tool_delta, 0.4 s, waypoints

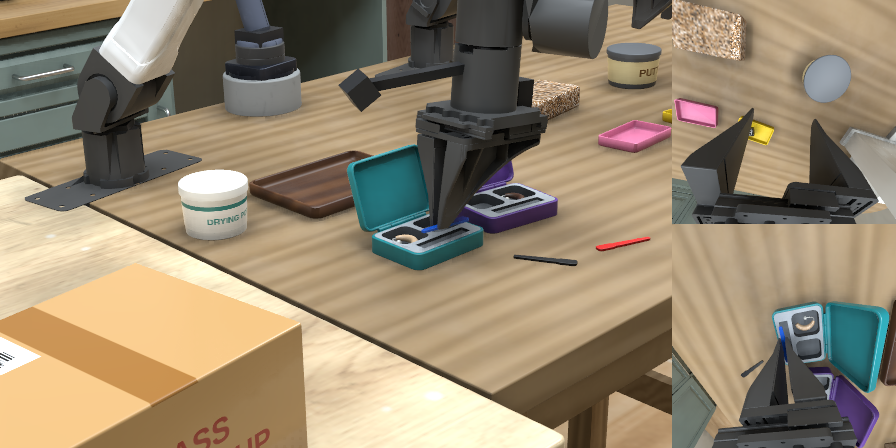R 79 353 905, -7 99 -7, -65 1 76, 6. L 385 285 1393, -10 99 6, 66 2 75, 75. Camera 1273, -1 37 93, 100 3 0

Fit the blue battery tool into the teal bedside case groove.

R500500502500500500499 L500500500
